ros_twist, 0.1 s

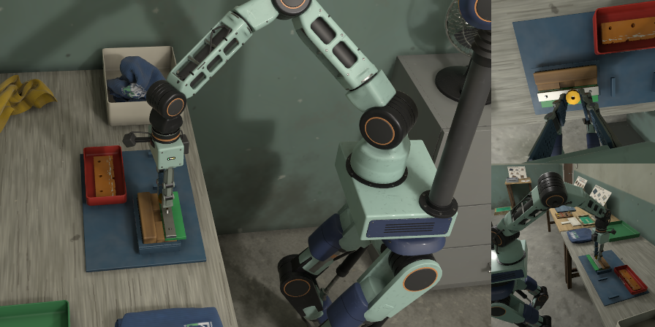R 537 -16 100, 0 -1 -100, 20 -98 1, 29. Base. Camera 627 1343 1365, -15 -75 -65, -99 13 8

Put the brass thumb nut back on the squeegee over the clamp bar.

twist: {linear: {x: -0.017, y: 0.035, z: -0.020}, angular: {x: 0.01, y: -0.03, z: -0.02}}
gripper: {position: 0.020}
cmd_vel: {linear: {x: 0.000, y: 0.000}, angular: {z: 0.00}}
